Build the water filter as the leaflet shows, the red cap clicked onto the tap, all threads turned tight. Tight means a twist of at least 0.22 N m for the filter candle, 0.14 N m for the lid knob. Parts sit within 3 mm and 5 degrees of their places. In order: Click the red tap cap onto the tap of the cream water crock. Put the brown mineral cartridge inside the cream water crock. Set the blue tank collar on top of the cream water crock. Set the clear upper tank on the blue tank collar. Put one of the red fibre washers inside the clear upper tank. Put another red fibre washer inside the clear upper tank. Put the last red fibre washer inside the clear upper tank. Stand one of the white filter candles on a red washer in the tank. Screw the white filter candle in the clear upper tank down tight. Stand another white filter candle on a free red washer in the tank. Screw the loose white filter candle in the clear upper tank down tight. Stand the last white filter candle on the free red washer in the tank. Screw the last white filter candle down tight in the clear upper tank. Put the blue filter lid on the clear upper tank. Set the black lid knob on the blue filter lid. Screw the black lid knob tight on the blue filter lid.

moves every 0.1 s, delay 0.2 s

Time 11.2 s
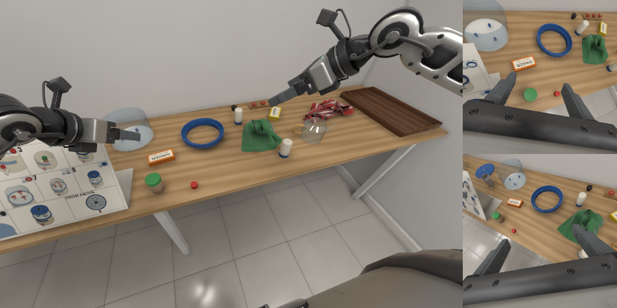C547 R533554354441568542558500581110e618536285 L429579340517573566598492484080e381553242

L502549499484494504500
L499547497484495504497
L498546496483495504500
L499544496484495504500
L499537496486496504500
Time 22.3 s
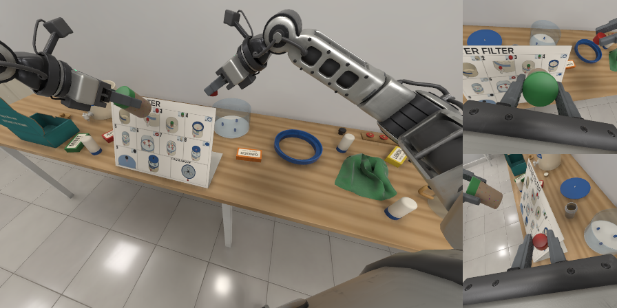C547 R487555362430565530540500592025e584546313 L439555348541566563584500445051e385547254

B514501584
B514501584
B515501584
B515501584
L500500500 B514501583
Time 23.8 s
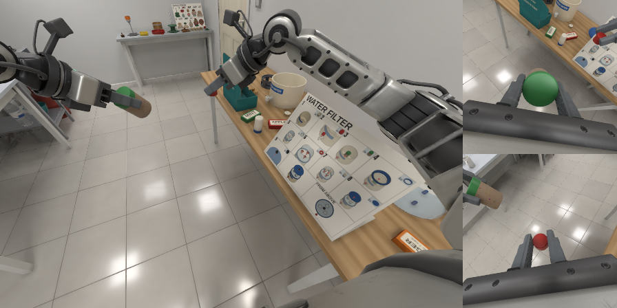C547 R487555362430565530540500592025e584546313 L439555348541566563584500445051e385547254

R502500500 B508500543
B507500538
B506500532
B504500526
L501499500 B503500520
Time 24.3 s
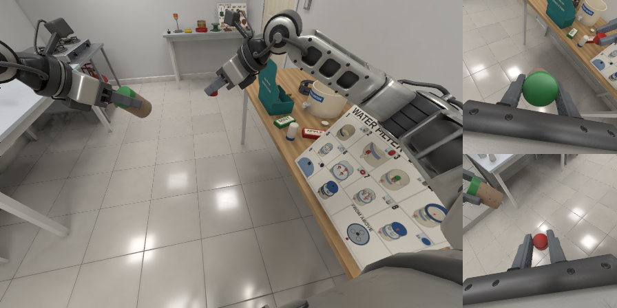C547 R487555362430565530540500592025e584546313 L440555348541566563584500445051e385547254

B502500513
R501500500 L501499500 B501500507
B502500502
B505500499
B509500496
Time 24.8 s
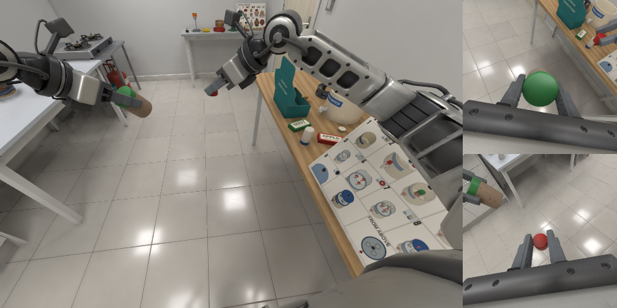C547 R487555362431565530540500592025e584546313 L440555348541566563584500445051e385547254

B515500495
B521500493
B526500492
B530500490
B535500488
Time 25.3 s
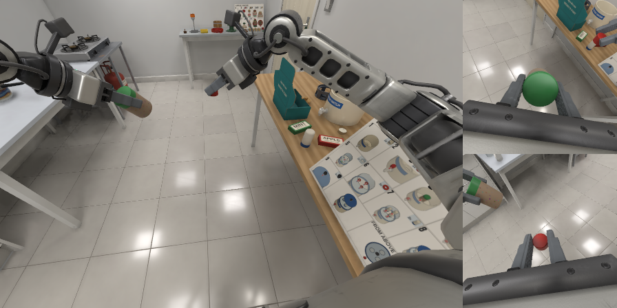C547 R487555362430565531540500592025e584546313 L440555348541566563584500445051e385547255

B540500486
B545499485
B549499484
B552499483
B555499481
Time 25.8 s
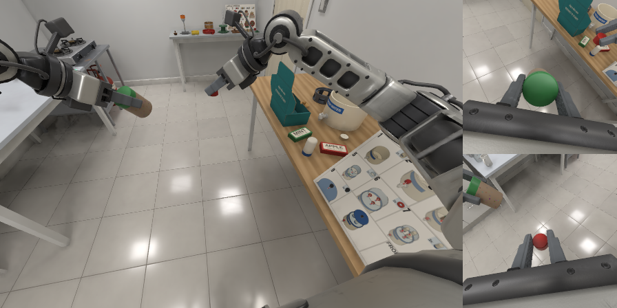C547 R487555362430565531540500592025e584546313 L440555348541566563584500445051e385547255

B559499480
R501500500 L501500501 B562499479
B565499478
B567498477
B570498477
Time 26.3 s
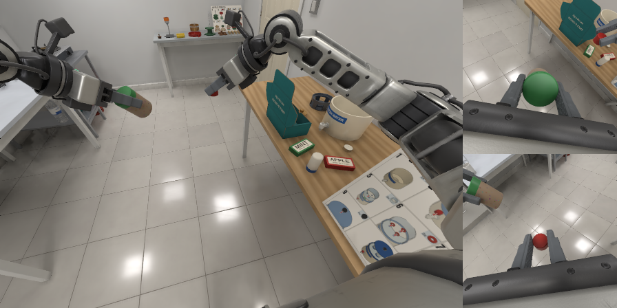C547 R487555362430565531540500592025e584546316 L440555348541566563584500445051e384547259

B571498476
B572499475
B573499475
L500499499501501500500 B573498476
B573498476
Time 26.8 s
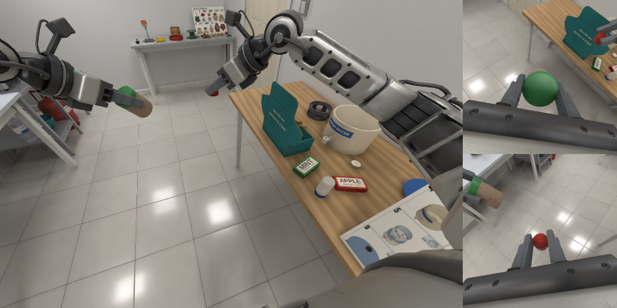C547 R487555362430565530540500592025e585546313 L440555348541566563584500445051e385547255

R501500500 B573498475
L501499500 B573499475
B572499476
B570498476
B568498477
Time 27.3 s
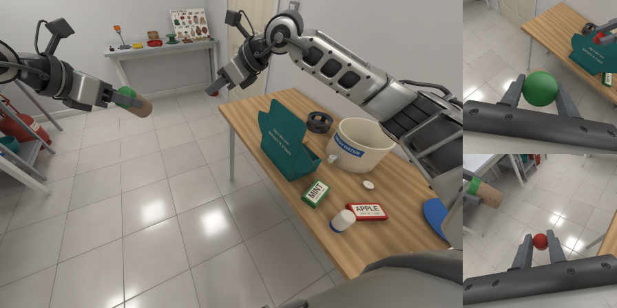C547 R487555362430565530540500592025e585546313 L440555348542566563583501444051e385547254

B565499478
B563499479
B560499480
B557499481
B554499482
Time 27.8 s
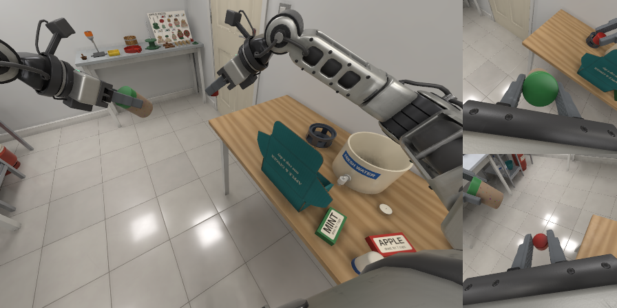C547 R487555362430565530540500592025e585546313 L440555348542566563583501444051e385547255

R499499499 L499499499 B550499483
B546499484
B541499486
B537500488
B532500489
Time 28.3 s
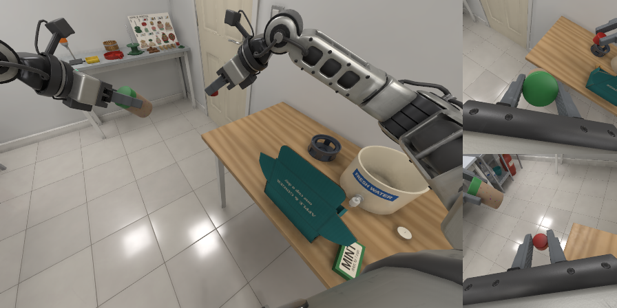C547 R487555362430565530540500592025e584546313 L440556348542566563583501444051e385547254

B527500490
B522500492
B517500495
B511500497
B506500498
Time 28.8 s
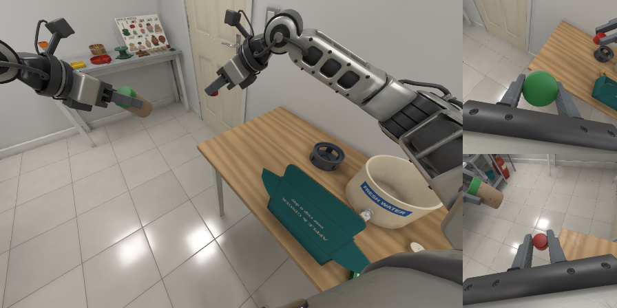C547 R487555362430565530540500592025e584546314 L440556348542566563583501444051e385547256

B502500498
B501500494
B501500487
B501500480
R501500501 B502500473
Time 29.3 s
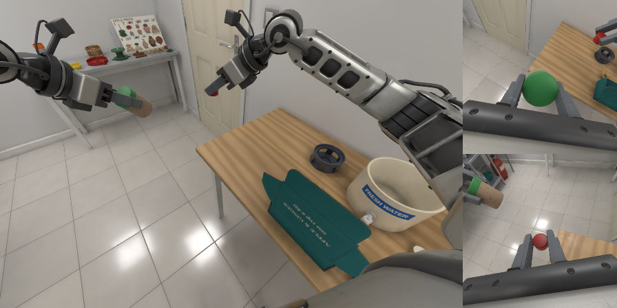C547 R487555362430565530540500592025e584546313 L440555348542565563583501445051e385547255

R502500500 L501499500 B503500466
L501499500 B503500460
B503500454
L501499499 B504500448
L501499500 B504499443
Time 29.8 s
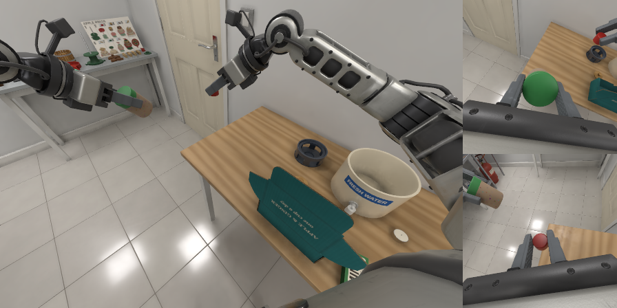C547 R488555362430565530540500592025e585546313 L440555348542566563583501444051e385547254

B504499438
R501500500 B505500433
B505500429
R500500500 B505500426
B505500423
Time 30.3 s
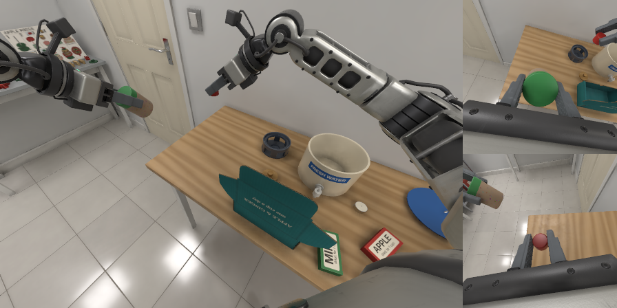C547 R488555362430565530540500592025e585546313 L440555348542566563583501444051e385547255

L501499500 B506499421
B506499419
B506500417
B505500417
B505499417
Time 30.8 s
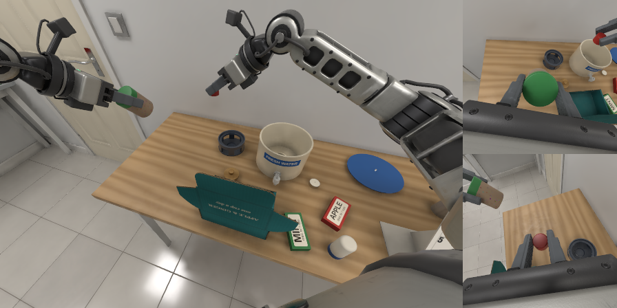C547 R488555362430565530540500592025e585546313 L440555348542566563583501444051e385547255

B506499418
R501500500 B506500419
B506500421
B505500423
B505499426
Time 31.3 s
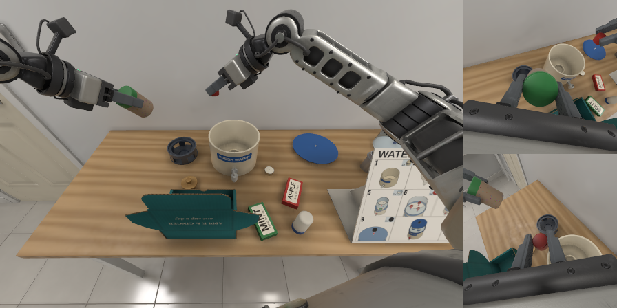C547 R488555362430565530540500592025e585546313 L440555348542566563583501444051e385547255

R500500500 B505499429
B505500434
B504500439
B504500444
L500499499 B503500449
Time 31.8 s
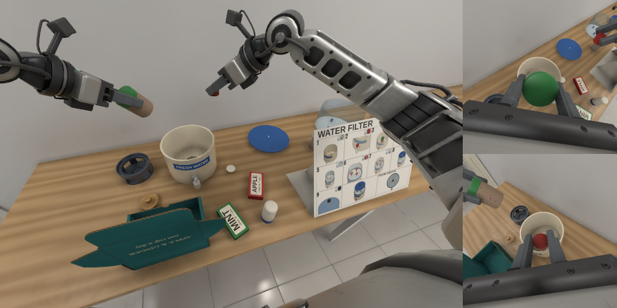C547 R488555362430565530540500592025e585546313 L440555348542566563583501444051e385547255

R499500500 B503500454
L499500499 B503500461
B503500468
L499499499 B502500474
L499499499 B501500481
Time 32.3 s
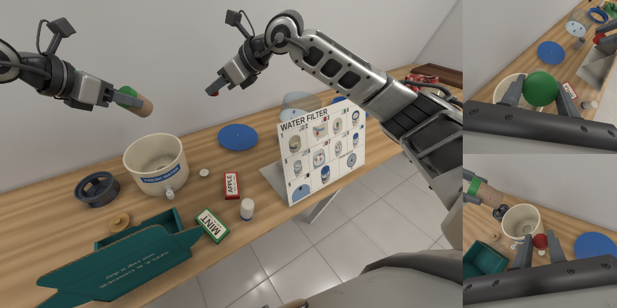C547 R487555362430565530540500592025e585546313 L440555348542566563583501445051e385547255

B500500488
R499500499 L499499499
hold
R499500500
hold
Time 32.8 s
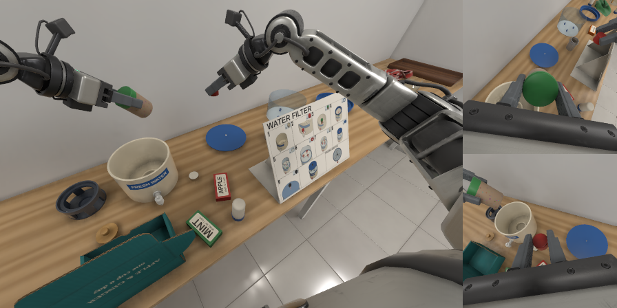C547 R487555362430565530540500592025e585546313 L440555348542566563583501445051e385547254

hold
hold
R496499495500499500500
R491502490500498500500
R484516483500497500500
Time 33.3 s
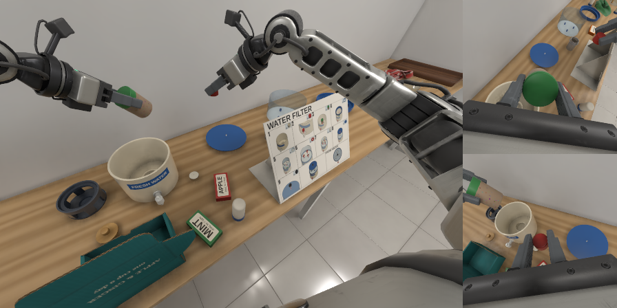C547 R487555362430565530540500592025e584546313 L440555348542566563583501445051e385547254

R479531477500496501500
R477538474500496501500
R478539474501496501500
R477539474501496500500
R477539474500496500500
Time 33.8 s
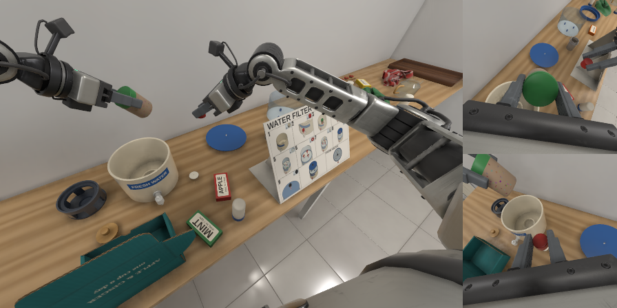C547 R477568351428564526534500594025e582552313 L440555348542566563583501445051e385547254

R477538474500496501500
R477538474500496501500
R477539474500496500500
R477539475500497500500
R478539475500497501500
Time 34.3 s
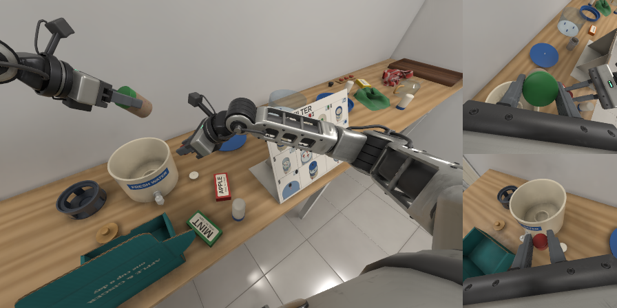C547 R464590336426564521526500596025e575564310 L440555348542566563583501445051e385547254

R478539474500496501500
R479539475500496500500
R480539478500496500500e483517490
R487536486500497500500e489512492
R496530494500498501500e495508494
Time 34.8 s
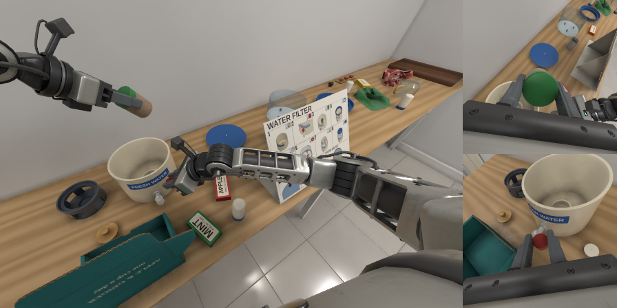C547 R452612323424563515520500598025e566577304 L440555348542566563583501445051e385547254

R500517498
R501506500
hold
hold
R491499502
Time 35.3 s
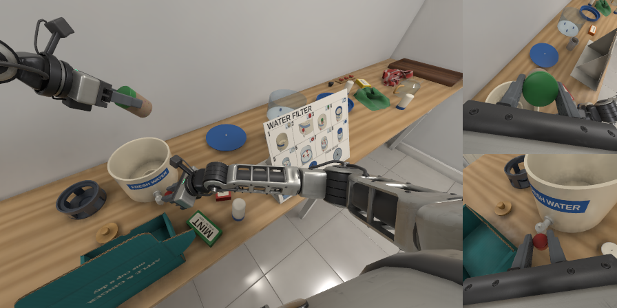C547 R449622320423562513517500599025e563581301 L440555348542565563583501445051e385547254

R481499503
R477499503
R479500503501500499500
R485503503
R491506502500500500500
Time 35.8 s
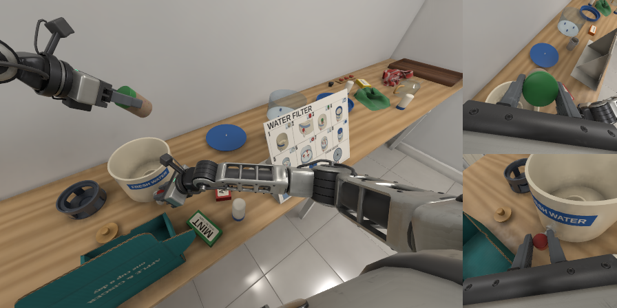C547 R442622321423563513517500599025e556581302 L440555348542566563583501445051e385547254

R496505501
hold
hold
hold
R500506499
R500512499
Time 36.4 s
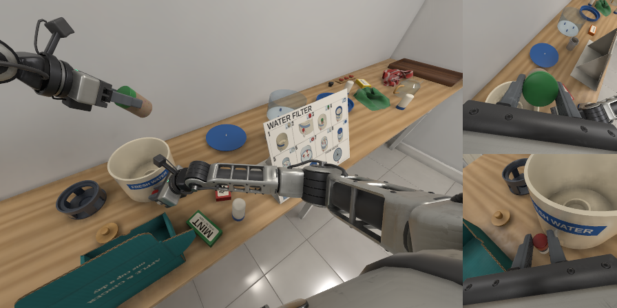C547 R438624322423563514517500599025e551581302 L440555348542565563583501445051e385547254

R500513499
R500511500
R500512500
R500516500
R501516500
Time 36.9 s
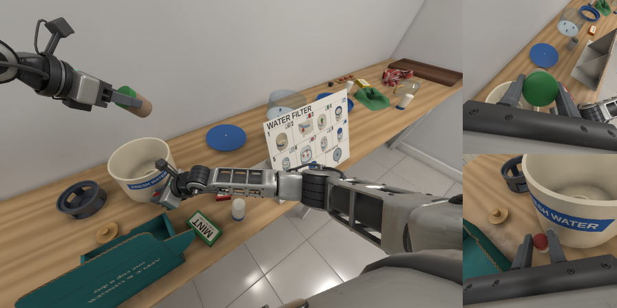C547 R438627322423562514517499599025e550582301 L440555348542565563583501444051e385547255

R501515500
hold
hold
R501506500
R501501500
R500499500
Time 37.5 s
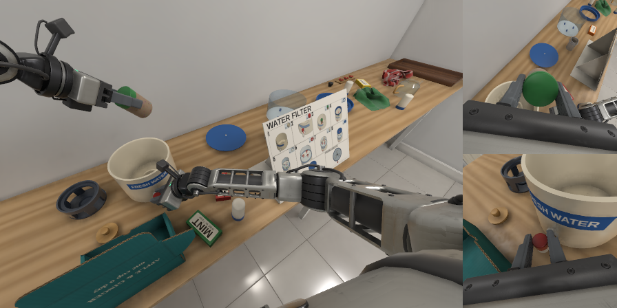C547 R437628322422561514517499599025e550583301 L440555348541565563583501445051e385547255

hold
hold
hold
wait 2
R500499500500500500510
hold
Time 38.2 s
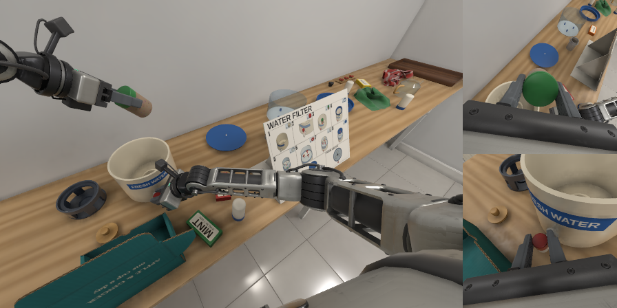C547 R438628322423563514517499599025e550582300 L440555348542565563583501445051e385547254

hold
hold
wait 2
R501486499 L492497502496499502500
R502472500 L484498504492498505500
R508462503500501499500 L483519503488498507500
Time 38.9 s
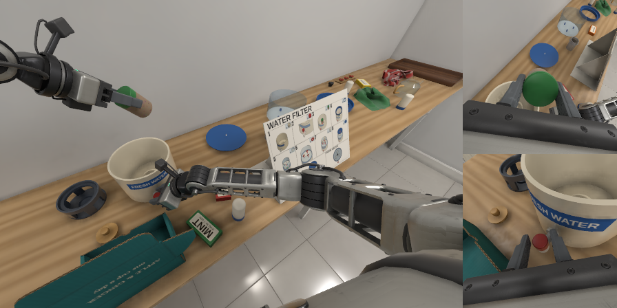C547 R438628322424563514517500599035e550582300 L440555348541566563583500445051e385547254

R517458506e518483514 L485544502485497509500
R528460509499501499500e527481515 L486555502485497509500
R536464512499502499500e533481512 L486556501485497509500
R539466513500502499500 L486554500484496510500
R539465513500502499500 L486550501485497509500
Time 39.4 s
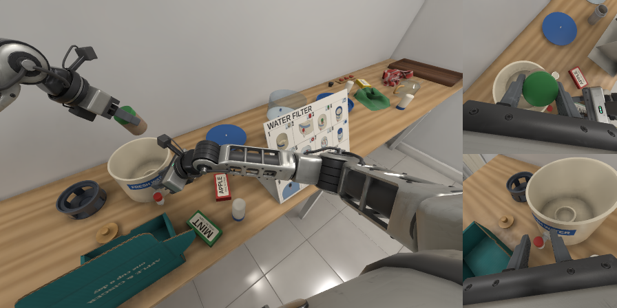C547 R448606325425564515519500598035e558576306 L431573349527585545586500449051e388545260

R539466513 L485545501487498507500
R539466513499501499500 L486542501489498506500
R539466513499502498500 L492542501494499504500
R539467512 L498543500
R539467512500501499500 L499544500
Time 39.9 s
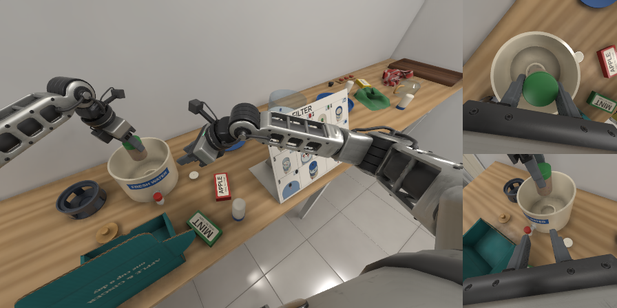C547 R469587332426566517522500597035e578564309 L423600350513596523588500453051e396549267

R539466513500502499500 L500543500
R539466513499502499500 L500536500
R537469512499501499500 L500527500
R529482510500501499500 L500515500
R519496507500501499500
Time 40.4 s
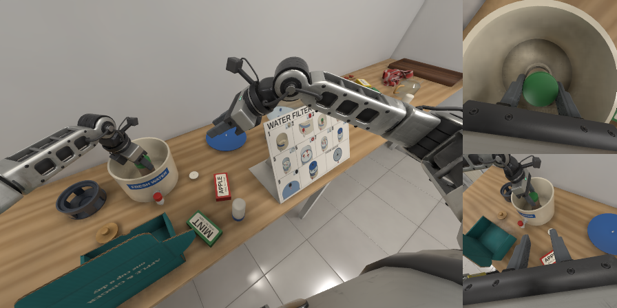C547 R491569339428567519526500597035e595552305 L423622350512597523588500453051e401558268

R509502503
hold
hold
hold
hold
L501504500
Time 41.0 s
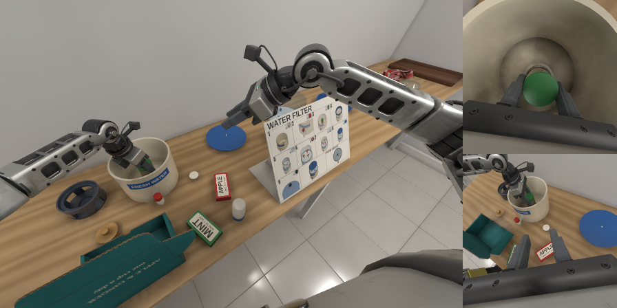C547 R498566341429568520527500596035e601548302 L423625350512597523588500453051e402560268

L501510500
L501511500
L500509500
R500500500 L500508500
L500509499
L500512499
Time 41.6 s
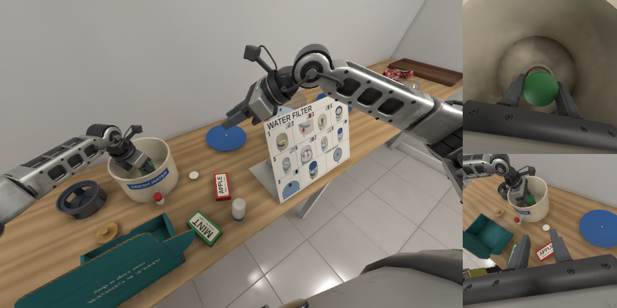C547 R498566341429568520527500596035e600548302 L423629350512597523588500453051e404562268

L500515499
hold
hold
hold
L500505499
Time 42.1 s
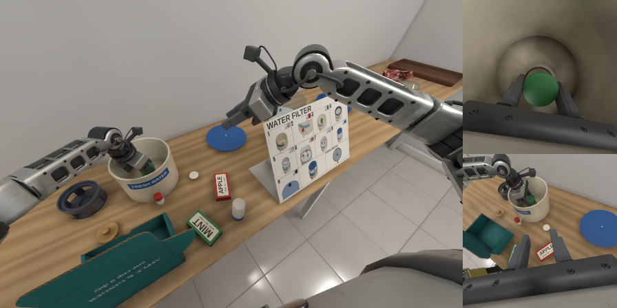C547 R498566341429568520527500596035e600548303 L423630351513596524588500453051e404562269

L500499499
L500497499
hold
hold
hold
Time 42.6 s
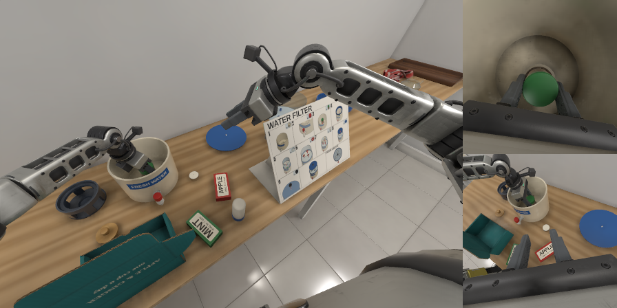C547 R498567341429568519527500596035e601548302 L423630350512596523588500453051e404562268

L501498500499500500511
hold
hold
hold
hold
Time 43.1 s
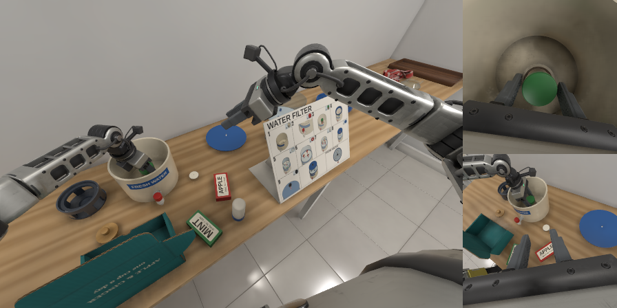C547 R498566341429568520527500596035e600548302 L423630351512597523588500453062e404562269

hold
L500486500
L500470500
L499456500
L500450500501500499500
L500450501505499498500
L501456502509499496500
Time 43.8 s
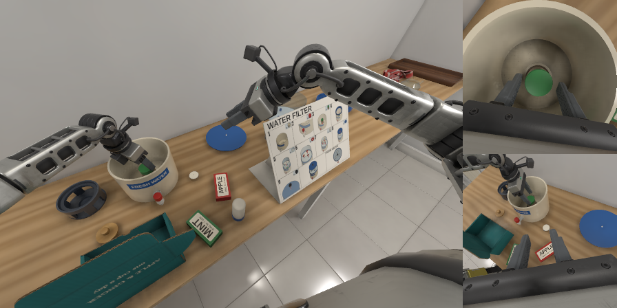C547 R498567341429568520527500596035e600548302 L423618351512597523588500453062e401557268

L499465502513498493500
L496471501516497492500
L488467496515496493500
L479458491513495494500
L473455487511494496500
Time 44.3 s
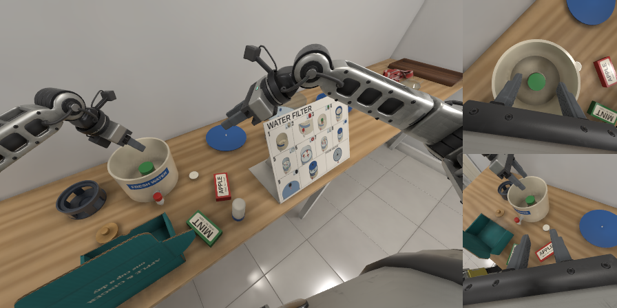C547 R498567341429568519526500596035e600548302 L423596351520589541590501456062e390552260

L472456485509494496500
L471456485508494497500
L470455485507494497500
L470455484507494497500
L472459485508494497500
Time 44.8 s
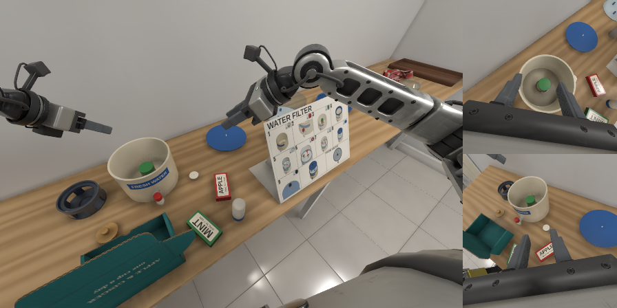C547 R498567341429568519527500596035e600548302 L409572344521577561594501466062e379546243

L479474489508495497500
L486491494507496497500
L493499498
hold
L500500500
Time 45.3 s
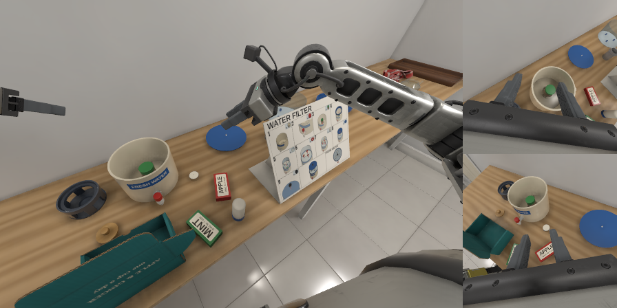C547 R498566341429568520527500596035e600548302 L396555338518566573597500476062e374542230

hold
hold
B495500496
B486500489
B476500481
B467501474
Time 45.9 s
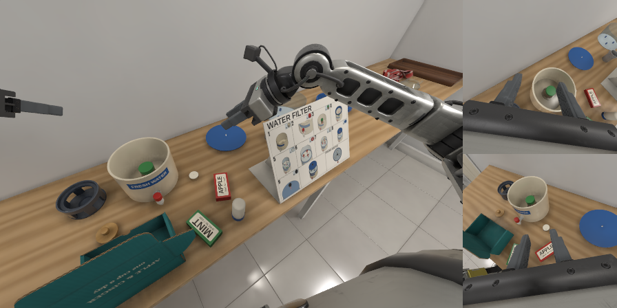C547 R498567341429568520527500596035e601548301 L395555337518565573597500476062e374542229

R501499499 L501499500 B459501467
L501500500 B452502460
B445502455
R501500499 B440503451
B436503448
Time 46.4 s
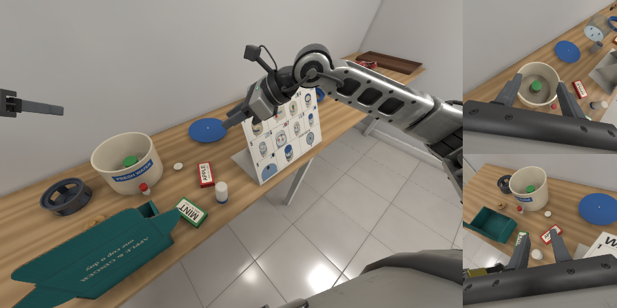C547 R498567341429568519527500596035e601548302 L395555338518566573597500476062e374542229

L500500500 B434504445
R500499500 B432504444
B432504444
B434503446
B437503448
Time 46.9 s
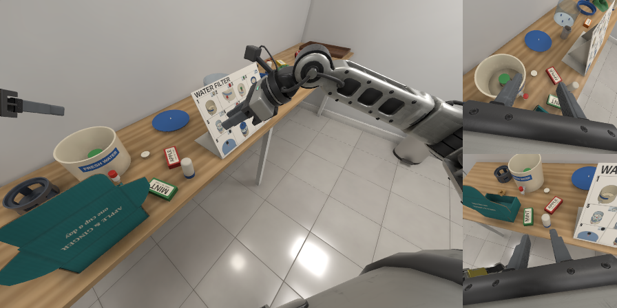C547 R498567341429568519527500596035e603548296 L396555338518566573597500476062e376542229

B441503452
B447502456
B453501461
B461501468
R499501501 L499500500 B469501475
